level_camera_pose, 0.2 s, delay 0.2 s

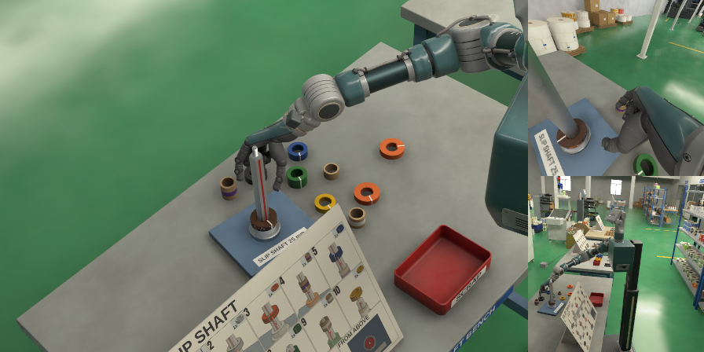R -120 1319 1219, -20 87 -46, -92 0 40, 44, tips 15 6 124, 15 88 125, 6 44 74, -10 40 66, -21 39 60. Base. Camera 1396, -6 73 68, 100 8 0
R470830555480587454408500540044t500500500i500500500m500500500r500500500l500500500 B500500500

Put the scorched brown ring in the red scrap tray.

R476830543482587453407501537045
